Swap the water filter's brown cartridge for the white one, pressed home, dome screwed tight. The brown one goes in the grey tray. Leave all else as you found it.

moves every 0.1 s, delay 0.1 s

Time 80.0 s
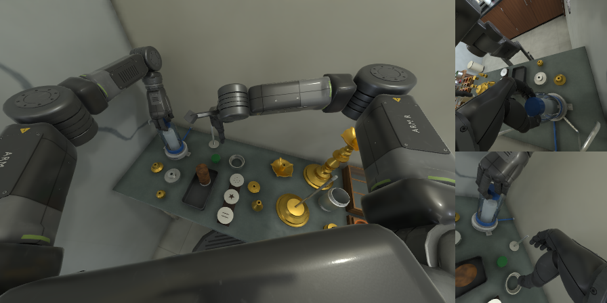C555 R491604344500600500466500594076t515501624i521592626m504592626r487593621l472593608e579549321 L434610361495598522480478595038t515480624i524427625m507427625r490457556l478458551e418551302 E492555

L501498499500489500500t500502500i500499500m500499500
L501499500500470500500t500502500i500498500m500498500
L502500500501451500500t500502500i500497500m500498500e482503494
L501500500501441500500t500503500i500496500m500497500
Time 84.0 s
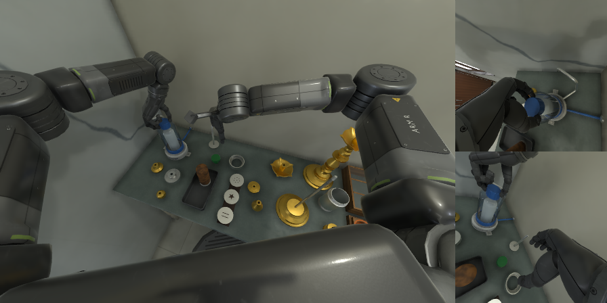C555 R491604344500600500466500594076t515501624i521592626m504592626r487593621l472593608e579549321 L433610361520598508590478538037t516479624i523426625m506427625r490460563l479461557e411543299 E492555

L499499501500551499500r500500497e479491488
L500499502500560500500r500500497l500500498
L501499502501561500500r500499497l500500498
L501499501500561500500e474496482
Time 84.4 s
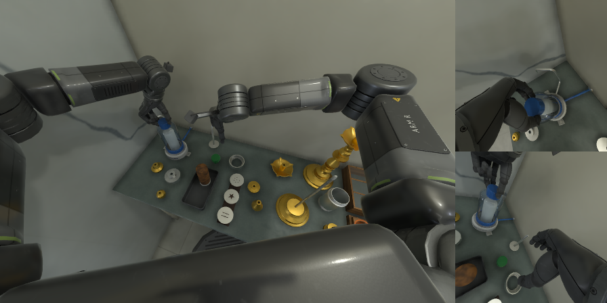C555 R491604344500600500466500594076t515501624i521592626m504592626r487593621l472593608e579549321 L433610362521597493593477470037t515479624i523427625m506428625r490460560l479461554e403540295 E492555

L502499501500562500500
L503499501500561500500r500499498l500499499
L503499500500558499500e481508486
L503499499500556499500
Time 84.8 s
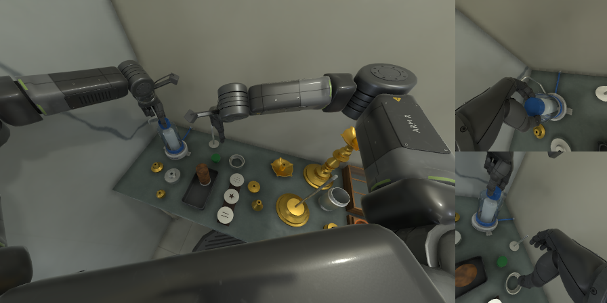C555 R491604344500600500466500594076t515501624i521592626m504592626r487593621l472593608e579549321 L434610362508597479536477410037t515479624i523427625m506428625r490459557l479460552e393540287 E492555

L503499499501553500500r499499499l500499499
L503499499501551500500
L503499498500550500500e501512502
L503499498500550500500
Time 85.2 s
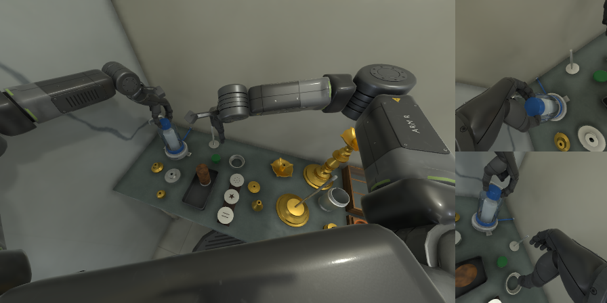C555 R491604344500600500466500594076t515501624i521592626m504592626r487593621l472593608e579549321 L434611362492597479464478409037t515479624i523427625m506428625r490458556l478459551e389545284 E492555

L503499498500551501500
L502499497500551500500
L502499497500553500500
L502499496500556500500
